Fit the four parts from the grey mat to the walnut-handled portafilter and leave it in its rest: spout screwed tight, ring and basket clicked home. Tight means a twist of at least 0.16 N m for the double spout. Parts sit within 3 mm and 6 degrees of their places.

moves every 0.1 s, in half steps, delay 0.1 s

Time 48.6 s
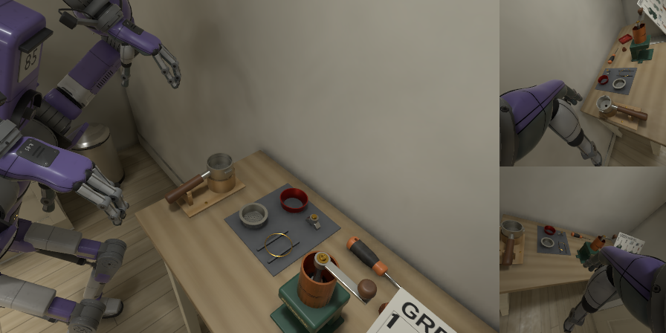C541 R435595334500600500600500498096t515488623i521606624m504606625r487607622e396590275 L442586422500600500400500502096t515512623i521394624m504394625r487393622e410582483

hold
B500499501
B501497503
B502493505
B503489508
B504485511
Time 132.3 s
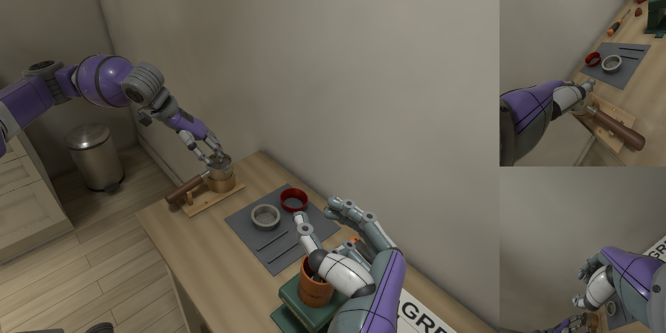C541 R520569307454500589587517546030t515524624i524569625m506570625r490540566e467592208 L462631406483599497404483479024t569413586i531378614m505370621r480377616e378591431

L500508500
L500506500
hold
hold
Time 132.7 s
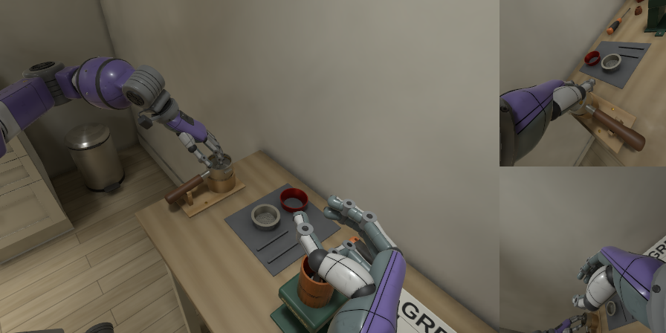C541 R520569307454500589587517546030t515524624i524569625m506570625r490540566e467592208 L462632406483599497404483479024t569413586i531378614m505370621r480377616e378591431

hold
L500510500
L502520500502500502500
L504520502
L508514502
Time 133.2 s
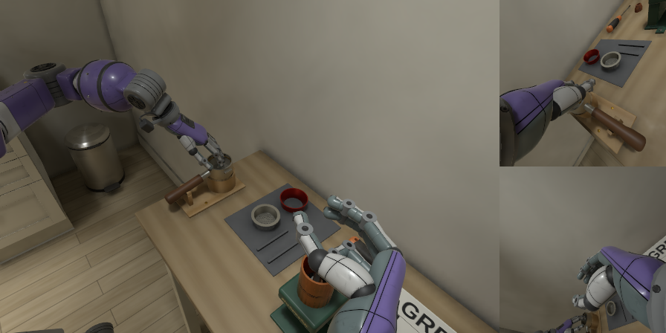C541 R520569307454500589587517546030t515524624i524569625m506570625r490540566e467592208 L463635406482598498404482479024t569413586i531378614m505370621r480377616e379592431

L508514502
L504516500
L500520500
L498526500
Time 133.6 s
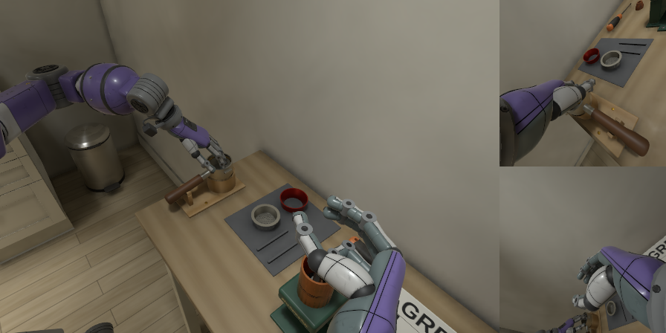C541 R520569307454500589587517546030t515524624i524569625m506570625r490540566e467592208 L464637406484599499404485479024t569413586i531378614m505370621r480377616e379593431

L500530502
L500534502r500499500
L500532502i501499500
L498526500i500500501r500501501
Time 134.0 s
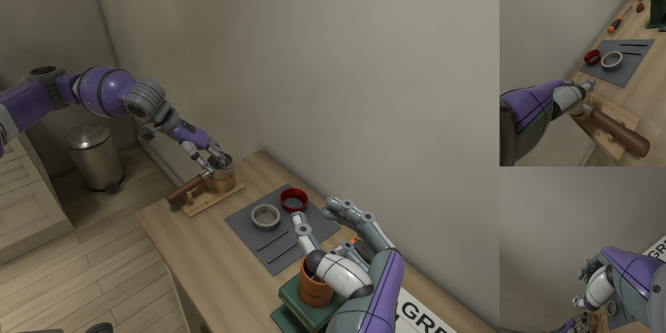C541 R520569307454500589587517546030t515524624i524569625m506570625r490540566e467592208 L464638406489599500403489479025t569413586i531376613m505370621r480375615e377594431

L500512502i501501502
L500496500r501503501e516488501
L496484500i500503502
L494474498r500503501
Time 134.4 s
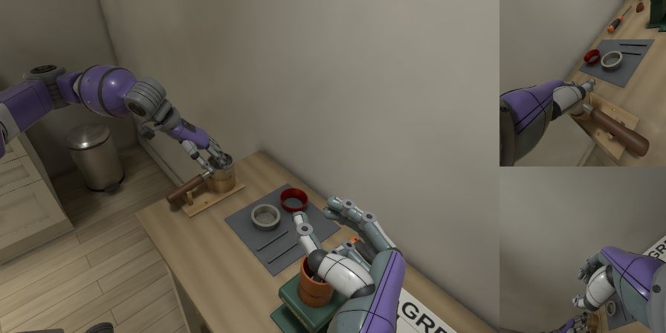C541 R521569307454500589587517546030t515524624i524569625m506570625r490540566e467592208 L464637406485599499403485479024t569413586i531377614m505370621r480377615e378592431

L496460498
L504452500i500500499r500499500
L522458505i500499499r500499500
L540470508
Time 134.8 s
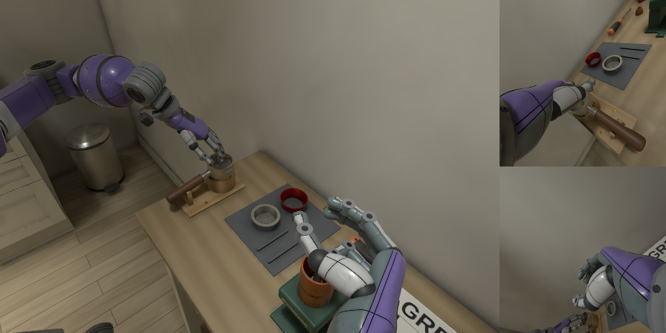C541 R520569307454500589587517546030t515524624i524569625m506570625r490540566e467592208 L465629406483598498404483479024t569413586i531378614m505370621r480377615e381590431

L543480510
L534490508
L520496505
hold
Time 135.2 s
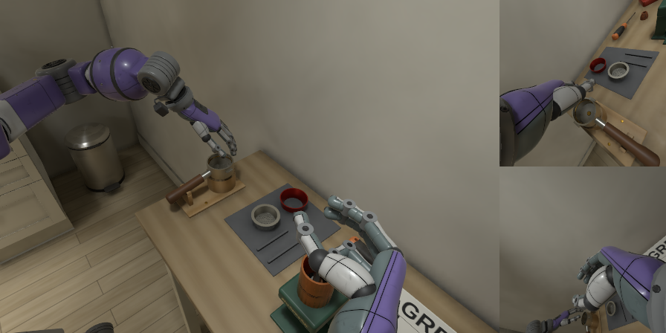C541 R520569307454500589587517546030t515524624i524569625m506570625r490540566e467592208 L471626408482598498404482479024t569413586i531377614m505370621r480377615e387589430

hold
hold
Lt501502502i499501501
Lt506521515i498505504m500503502r501509504
Lt494554532i495510507m501511503r504544505
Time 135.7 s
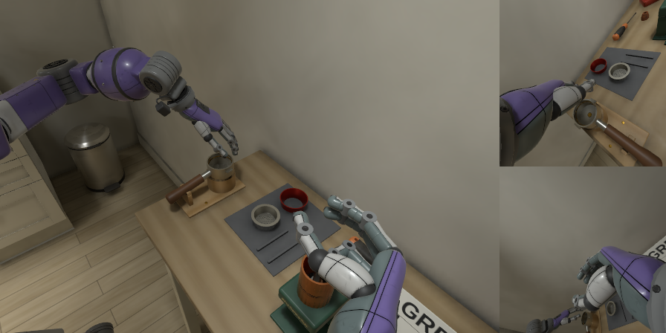C541 R520569307454500589587517546030t515524624i524569625m506570625r490540566e467592208 L472626408482598498404482479028t571417590i530379615m505370621r480379616e388589430

Lt463582536i494513508m501517504r509577480
Lt448576523i495512507m501519503r508569451
Lt454546507m500513501r508537450
Lt475524497
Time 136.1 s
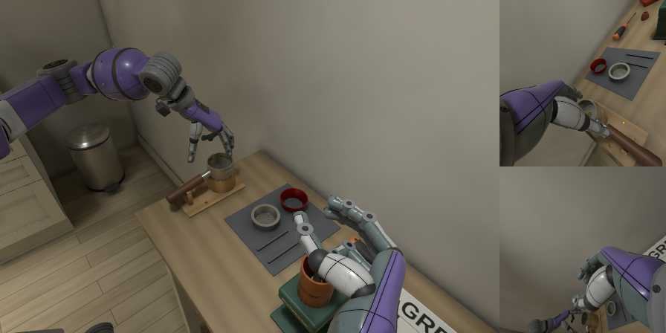C541 R520569307454500589587517546030t515524624i524569625m506570625r490540566e467592208 L472626408482598498404482479095t527502626i524393624m506391625r490460577e388589430

Lt489510497
Lt495506498r500499495
L508504492500500498500t497493500i500505500m500506500
L523512479500500496500t499491501m500511500
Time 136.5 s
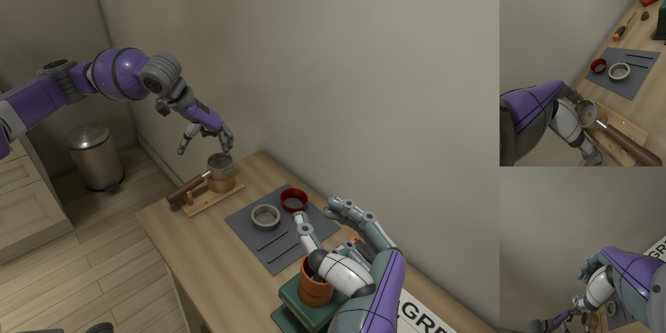C541 R520569307454500589587517546030t515524624i524569625m506570625r490540566e467592208 L472626407483599498404483479096t516510623i524397625m506395625r490460567e388590430

L542522460500500492500i500503500m500505500
L559530443502500490500t500497500m500505500e555516483
L567534435501500488500i500497498m500503500e561516479
L569536433501500486500i500495498
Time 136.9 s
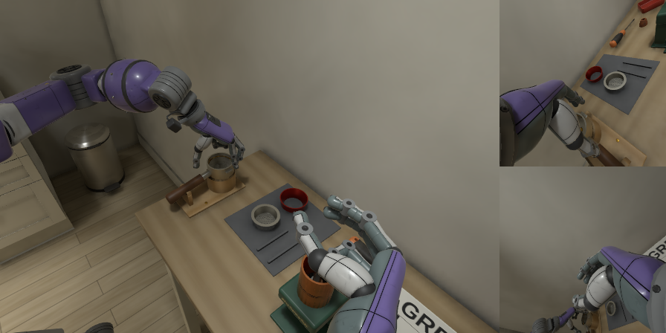C541 R520569307454500589587517546030t515524624i524569625m506570625r490540566e467591208 L483631397489599499403489479083t515502624i523405627m506403625r490459566e399593427

L569538433501500486500t500490501i500497499m500504500r500500499
L569536433503500486500t499500500i501493498m500501500r499500500
L563532439501500488500t500501500i501496498
L552526449501500488500t500505500i501496498m500499500
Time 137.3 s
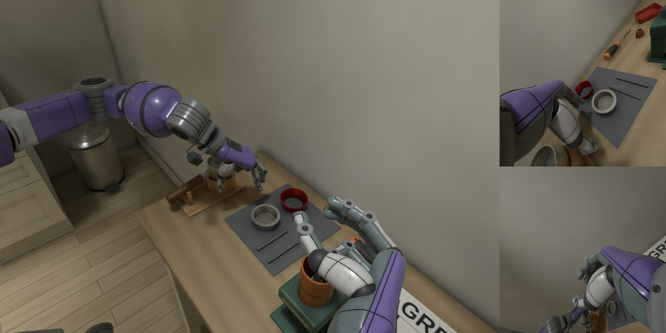C541 R520569307454500589587517546030t515524624i524569625m506570625r490540566e467591208 L498639383498600500402498479080t515499624i524403627m506406625r490459566e412598420

L533516468m500499500
L513508485t500501500i500497498
L504502496500500498500i500496498
Lt500495500i500494498m500502500
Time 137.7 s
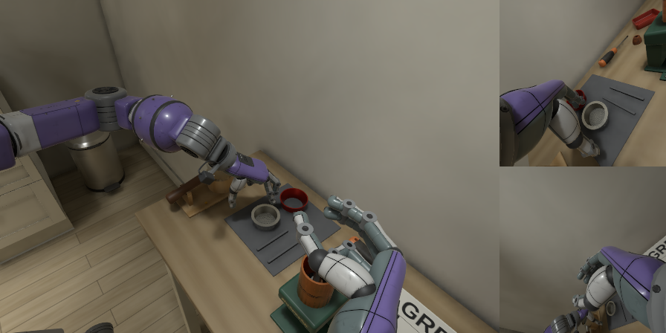C541 R520569307454500589587517546030t515524624i524569625m506570625r490540566e467591208 L502641379501600501402501479082t515502625i523405627m506405625r489459566e416601417

Lt501479501i500502501m500510500r501500498
L506502500500504500500t502464498i499511502m500518499r500500497
L520506497500512500500t500506499i500499498m500497500r500501500e510494496
L532516494500518500500i501494497r500500502
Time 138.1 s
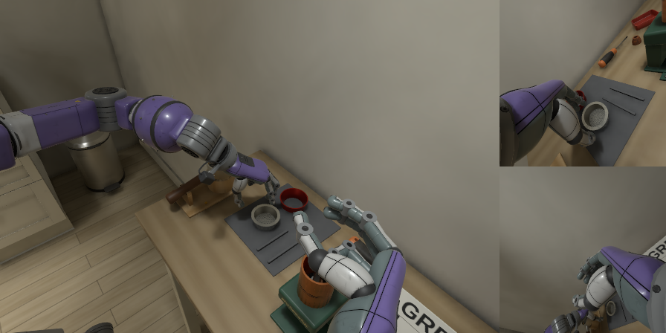C541 R520569307454500589587517546030t515524624i524569625m506570625r490540566e467592208 L504642379501600501402501482048t516477625i523411628m506417625r490460564e416600417

L540528494500522498500i501493497
L532538494500518498500r500500501
L516540497t500503500i500501500
L504534500500502500500
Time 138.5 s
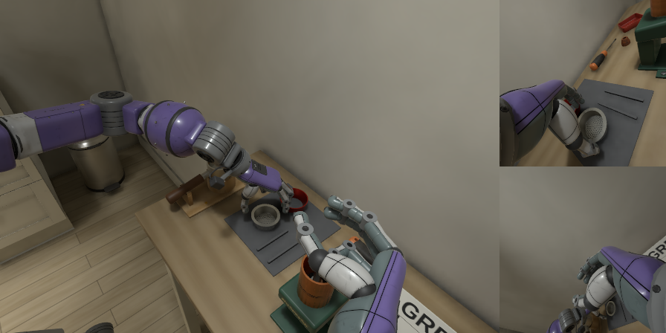C541 R520569307454500589587517546030t515524624i524569625m506570625r490540566e467592208 L510648378502600500400502494082t515501624i524404625m506405625r490460566e419603414

L500526500
L500514500
hold
hold
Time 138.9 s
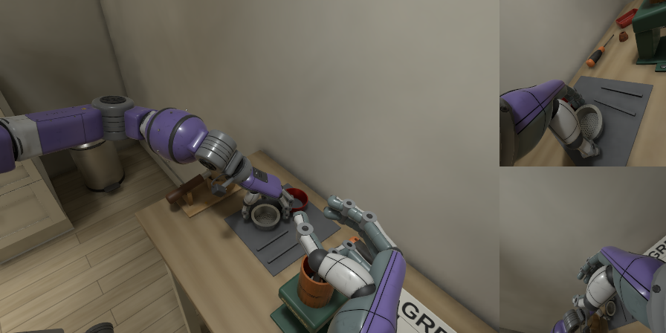C541 R520569307454500589587517546030t515524624i524569625m506570625r490540566e467592208 L510652378502600500400502494082t515502624i524405626m506405625r490460566e419605413

hold
Lt500495500i500504500m500505500
hold
Lt500495500i500504500m500505500
Lt500495500i500504500m500505500
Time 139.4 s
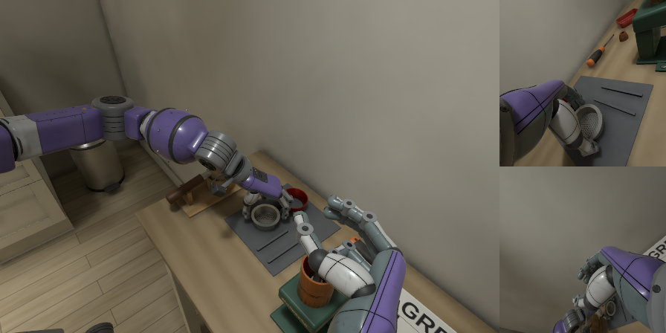C541 R520569307454500589587517546030t515524624i524569625m506570625r490540566e467592208 L510652378502600500400502494072t515497624i524409626m506410625r490460566e419605414

Lt500495500i500504500m500505500
Li500504500m500505500
Lt500501500i500505500m501500500
Lt500498500i500501500m500501500
Lt500493500i500501500m500503500r500500498
Lt500492500r500500497
Lt500492500i500502500
Lr500500497
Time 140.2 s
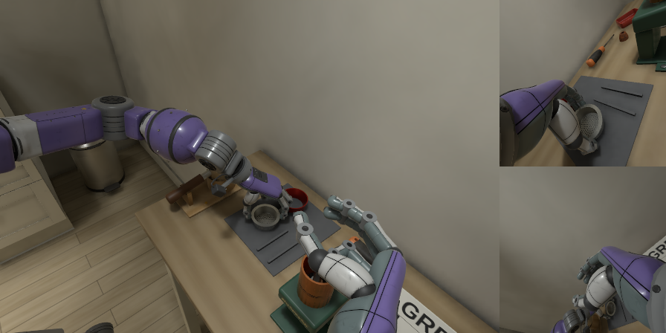C541 R520569307454500589587517546030t515524624i524569625m506570625r490540566e467592208 L510652378502600500400502494067t515494624i524412625m506413625r490460564e419605414

Lm500504499r500500497
Lt500494500i499503500
Lr500499498
L500490500
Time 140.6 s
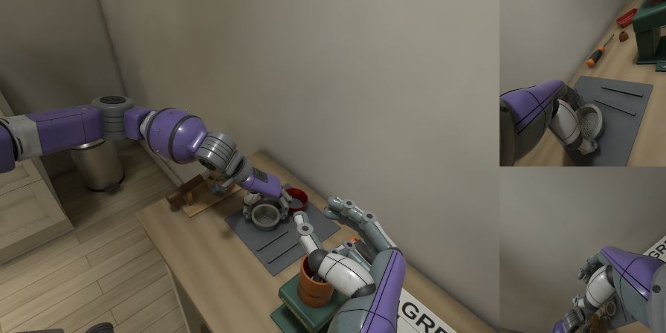C541 R520569307454500589587517546030t515524624i524569625m506570625r490540566e467592208 L510652378502600500400502494067t515494624i524412625m506413625r490460561e419605414

L500468500
L492446506r500499499
L481430519e485462521
L470428537500498500500e467462532
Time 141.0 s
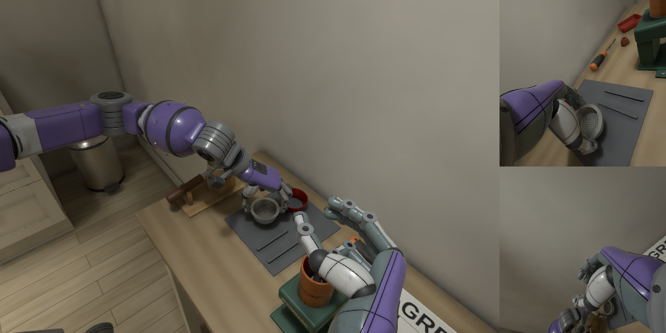C541 R520569307454500589587517546030t515524624i524569625m506570625r490540566e467592208 L508643380502600501400502494067t515494624i523412625m506413625r490458559e418600416

L458432550500496500500e458462536
L453442554
L451442558500496500500
L447450563
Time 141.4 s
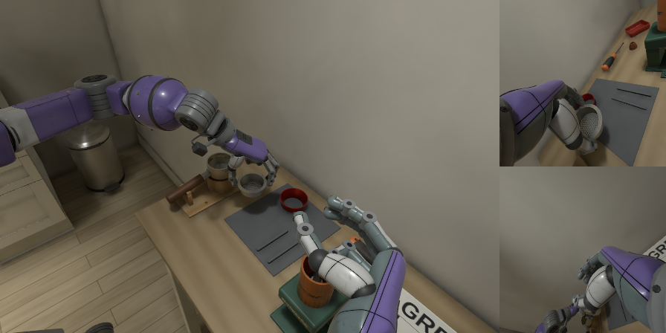C541 R520569307454500589587517546030t515524624i524569625m506570625r490540566e467592208 L499630391502600501400503491067t515494624i523412625m506413625r490458559e408594423

L443464565498496502500
L441480569498496502500
L441496569500496502500e427492524
L445506565500496500500e427492520
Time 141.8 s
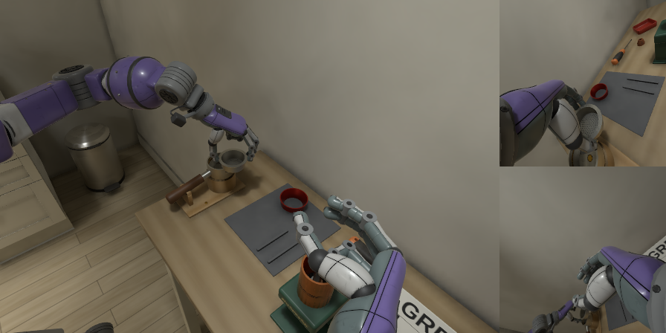C541 R520569307454500589587517546030t515524624i524569625m506570625r490540566e467592208 L487625405502600500401502488067t515494624i523412625m506413625r490458559e393591429

L454508552
L470506533
L487504517
hold
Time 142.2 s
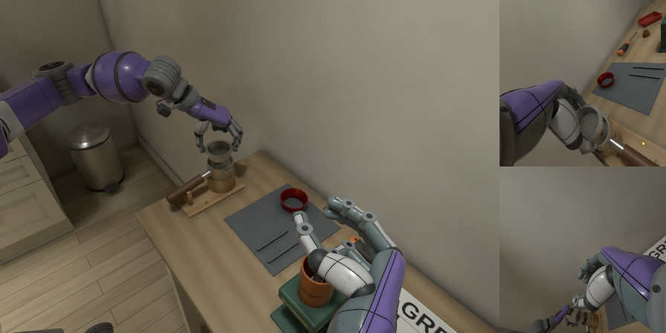C541 R520569307454500589587517546030t515524624i524569625m506570625r490540566e467591208 L480626412502600500401502488067t515494624i523412625m506413625r490458559e384591431

hold
hold
L500508500498498500500
L500518500496498500500
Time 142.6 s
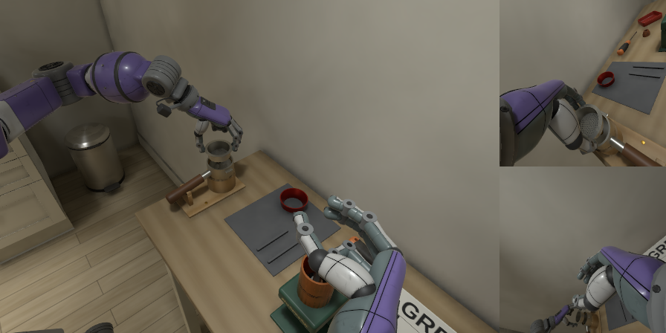C541 R520569307454500589587517546030t515524624i524569625m506570625r490540566e467591208 L480626412502600500401502487067t515494624i523412625m506413625r490458559e384591431

L500530502496500500500
L500536502
L500534500498500498500
L500530500
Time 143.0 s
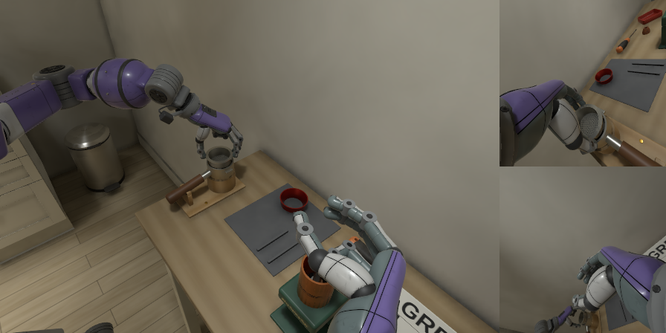C541 R520569307454500589587517546030t515524624i524569625m506570625r490540566e467591208 L480633412502600497401502487067t515494624i523412625m506413625r490458559e383594430

L500520500
L500514500
hold
hold
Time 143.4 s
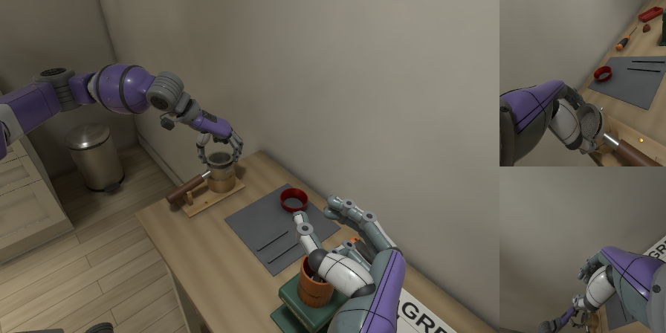C541 R520569307454500589587517546030t515524624i524569625m506570625r490540566e467591208 L480636412503600497401502487066t515494624i523413625m506413625r490458559e383595430

hold
L500500500
hold
hold
hold
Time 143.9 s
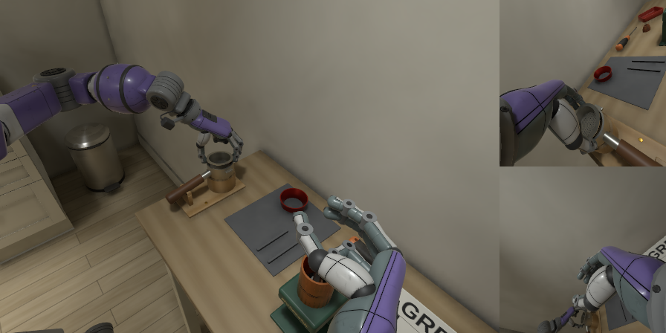C541 R520569307454500589587517546030t515524624i524569625m506570625r490540566e467591208 L480636413503600497401502487066t515494624i523413625m506413625r490458559e383595430

L500500500
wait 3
Lt501496500i500501500m500503500
L500504500t500499500m500501500
L500506498t500501500i500499500m500499500
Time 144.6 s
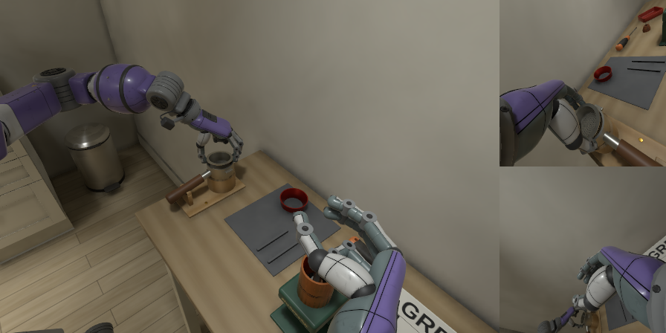C541 R520569307454500589587517546030t515524624i524569625m506570625r490540566e467591208 L480636413503600497401502487067t515494624i523413625m506413625r490458559e383595430

Lt500501500i500498500m500498500
Lt500502500i500498500m500498500
L500502500t500502500i500498500m500498500
Lt500505500i500496500m500496500r500500501
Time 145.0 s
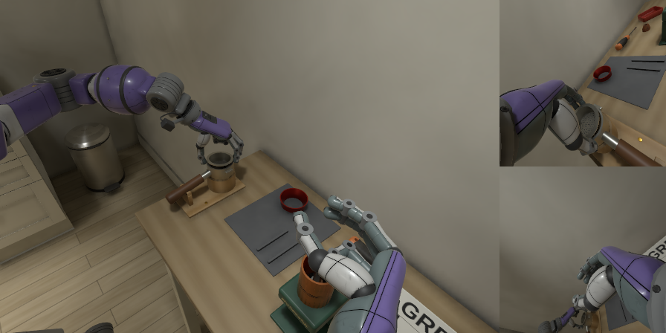C541 R520569307454500589587517546030t515524624i524569625m506570625r490540566e467591208 L480636412503600497401502487071t515497624i523410625m506410625r490458559e383595430

Lt500503500m500497500r500501504
Li500498500r500501505
Lm501500500r500501505
hold
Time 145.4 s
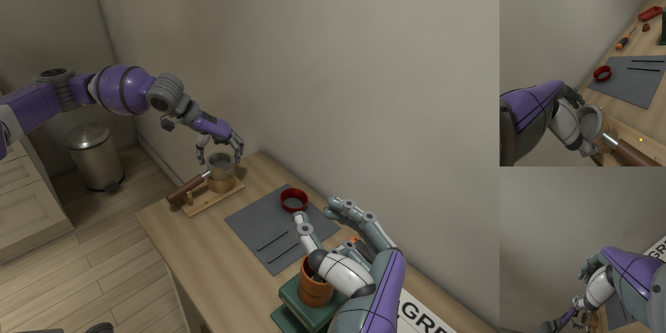C541 R520569307454500589587517546030t515524624i524569625m506570625r490540566e467591208 L480636412503600497401502487077t515499624i524407625m506407625r490459564e382595430

hold
L500498500
L500492500502500502500
L500484498504500502500r500500501
L500480498504500502500
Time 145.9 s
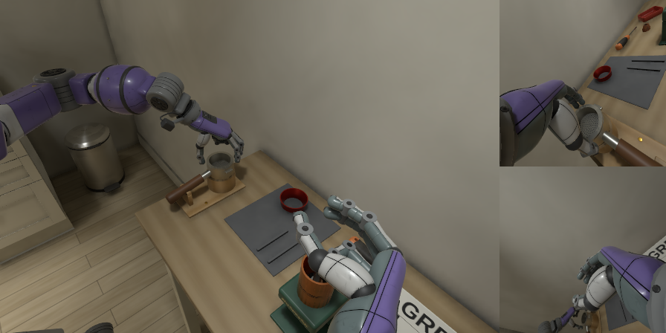C541 R520569307454500589587517546030t515524624i524569625m506570625r490540566e467591208 L480635412502600498401502487077t515500624i524407625m507407625r490459565e383595430

L500480498504500500500
hold
hold
hold
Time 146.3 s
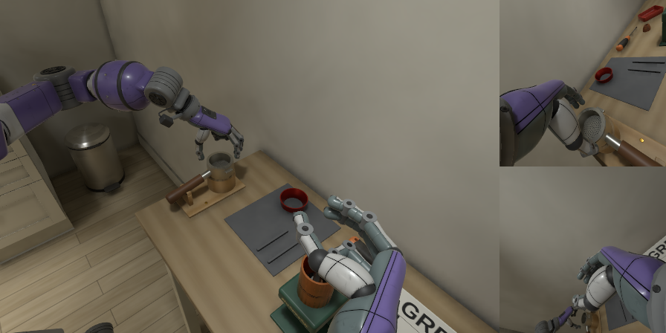C541 R520569307454500589587517546030t515524624i524569625m506570625r490540566e467591208 L480632412502600500401502487077t515500624i524407625m507407625r490459566e383594430

Lt500495500i500504500m500504500
Lt500489500i500509500m500509500
Lt500487500i500512500m500512500
Lt500493500i500503500m500503500r500500499
Lt501477497i499511499m499510498r500500497
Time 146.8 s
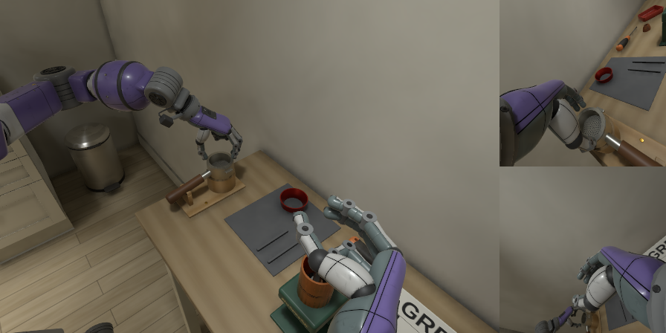C541 R520569307454500589587517546030t515524624i524569625m506570625r490540566e467591208 L480632412502600500401502487055t515488624i523418625m507417625r490459566e384594430

Lt500498500i500503500m500503500r500501500
Lt501485498i500510499m500510499r500500499
Lt499509501i501498500m500499501r500500502
hold
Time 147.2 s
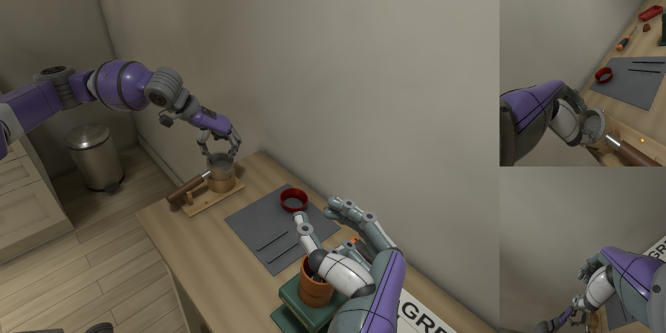C541 R520569307454500589587517546030t515524624i524569625m506570625r490540566e467591208 L480632412502600500401502487037t516476623i523425625m506425624r490460565e384594430

Lm500496501
hold
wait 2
L500502500
hold
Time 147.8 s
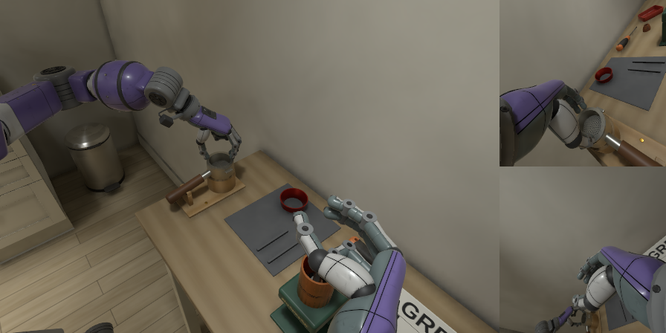C541 R520569307454500589587517546030t515524624i524569625m506570625r490540566e467591208 L480632412502600500401502487050t515486624i524421625m506421625r490460566e383594430

hold
L498502500
L498508500
L500514500
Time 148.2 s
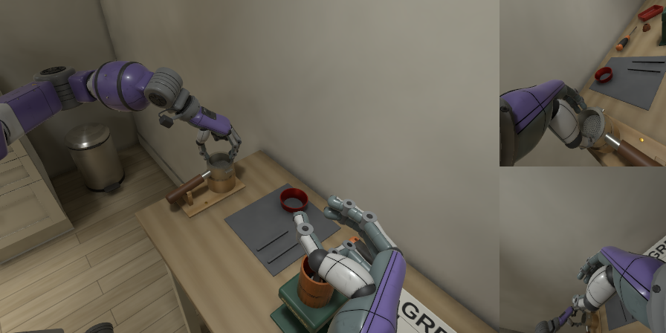C541 R520569307454500589587517546030t515524624i524569625m506570625r490540566e467591208 L480633412502600500401502487050t515486624i524421625m506421625r490460566e383594430

L500516500
L500514500
L500520500500500502500
L500526500i500500501
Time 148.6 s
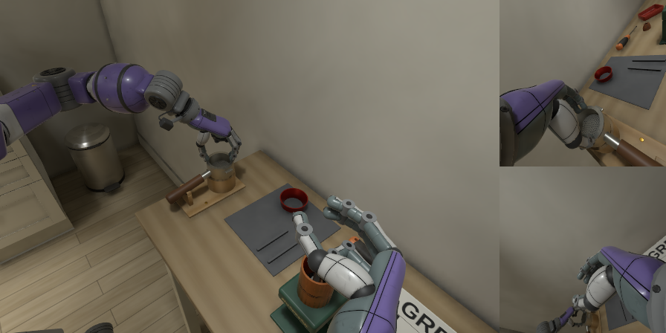C541 R520569307454500589587517546030t515524624i524569625m506570625r490540566e467591208 L480634412503600501401503487050t514486624i524421625m506422625r490460566e383595430

L498530500t501499501
L498534500m500498501
L498534500
L498528500m500498501
L498504500t502498501
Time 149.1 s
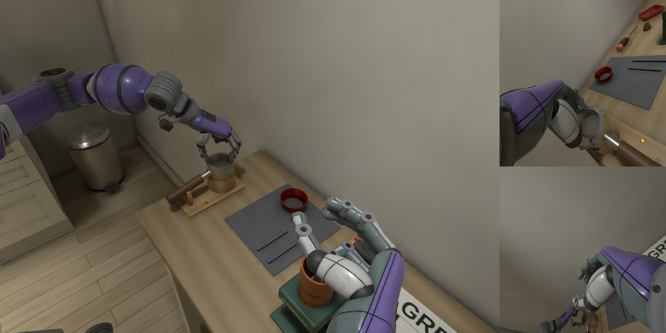C541 R520569307454500589587517546030t515524624i524569625m506570625r490540566e467591208 L480634412504600501401504487050t514486624i524421625m506421625r490460566e383595430

L498484500i500499500
L500480500
Lt500500499
Lt499501499m500501499
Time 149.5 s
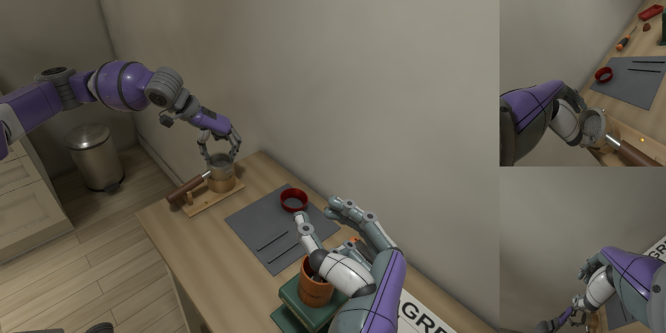C541 R520569307454500589587517546030t515524624i524569625m506570625r490540566e467591208 L480632412502600500401502487050t516485625i524420625m506420626r490460566e384594430

hold
L504500500t499504500i500498500m500498500
L524494491500498500500t500509500i500492500m500492500
L545490480500496500500t500514500i500487500m500486500
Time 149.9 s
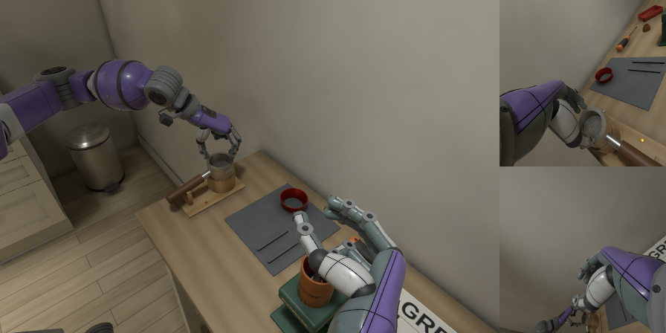C541 R520569307454500589587517546030t515524624i524569625m506570625r490540566e467591208 L481632412502600500401502487053t515487624i524419625m506419625r490460566e386594430

L571488471500494500500t500514500i500486500m500486500e577496482
L586490464500494500500t500509500m500491500e593494474
L596500459500492500500e602498463
L596514459500492500500e594504457
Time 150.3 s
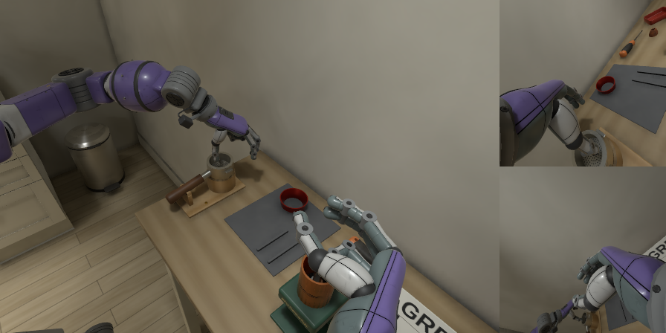C541 R520569307454500589587517546030t515524624i524569625m506570625r490540566e467591208 L496629406501600500402501483082t515502624i524404626m506405625r490460566e404594425

L592526464502492498500
L590536464502492498500
L588544464500492498500
L586544464500494500500
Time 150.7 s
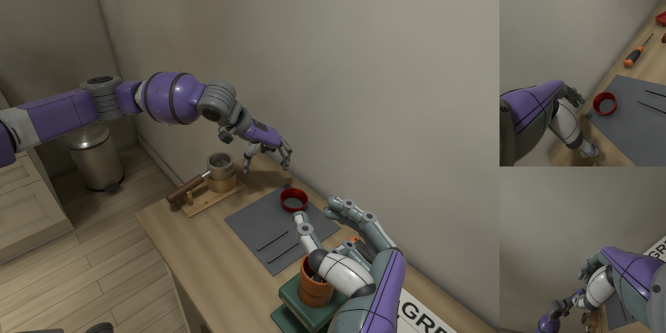C541 R520569307454500589587517546030t515524624i524569625m506570625r490540566e467591208 L515635398501600500403501477083t515502624i524404626m506404625r490460566e422596414

L569536471502494498500
L551526478502496498500
L526514491
L510506498
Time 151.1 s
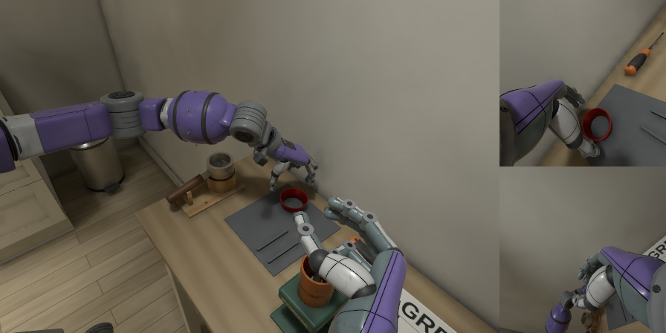C541 R520569307454500589587517546030t515524624i524569625m506570625r490540566e467591208 L528642392501600501403501474083t515502624i524404626m506404625r490460566e431598404

hold
hold
L500516498
L502534498
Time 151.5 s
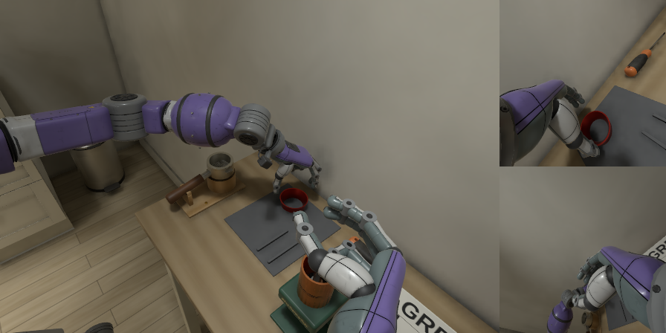C541 R520569307454500589587517546030t515524624i524569625m506570625r490540566e467591208 L529642392501600501404502474083t515502624i524404626m506404625r490460566e431598404

L502546498
L502544500
L500536500
L500524500500498498500
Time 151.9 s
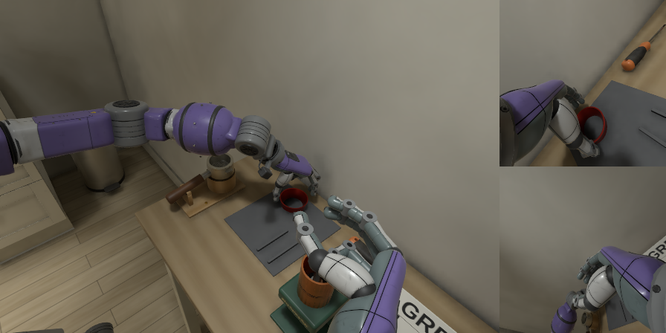C541 R520569307454500589587517546030t515524624i524569625m506570625r490540566e467591208 L529651392501600501404501474083t515502624i524404626m506404625r490460566e431603402

L500512500
hold
hold
Lt500498500i500502500m500503500
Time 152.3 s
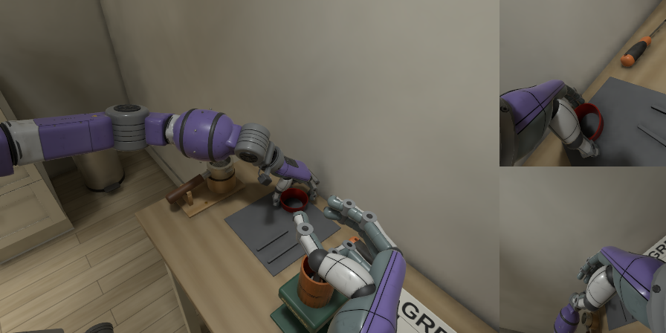C541 R520569307454500589587517546030t515524624i524569625m506570625r490540566e467591208 L529653392502600501404502473083t515502624i524404626m506404625r490460566e431604402

Lt500495500i500504500m500505500
Li500504500m500505500
Lt500496500i500504500m500505500
Lt500496500i500504500m500505500
Lt500496500i500504500m500505500
